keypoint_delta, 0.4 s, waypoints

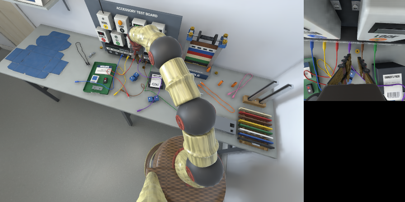R -89 788 722, 4 98 18, 98 0 -22, 22. Base. Camera 908, 0 90 43, 100 0 0

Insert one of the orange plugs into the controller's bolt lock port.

R647481453487500489488500512 B500500500
